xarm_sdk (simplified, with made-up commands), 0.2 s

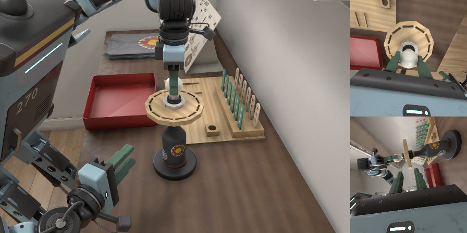R 434 -175 229, 28 96 -1, 0 -1 -100, 30. L 494 34 297, -1 -1 -100, 19 -98 0, 44. Base. Camera 633 -608 695, -16 78 -61, 98 20 -1
right.set_servo_cartesian([434.1, -174.5, 229.3, -90.5, -0.2, -16.3])
right.set_gripper_position(231)
left.set_servo_cartesian([494.3, 33.6, 297.1, 179.8, 0.7, 11.0])
left.set_gripper_position(338)
base.move(0.0, 0.0, 0.0)

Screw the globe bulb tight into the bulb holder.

right.set_servo_cartesian([433.9, -174.7, 229.4, -90.5, -0.3, -16.3])
left.set_servo_cartesian([494.2, 32.6, 297.1, 179.3, 0.2, -15.5])
left.set_gripper_position(315)
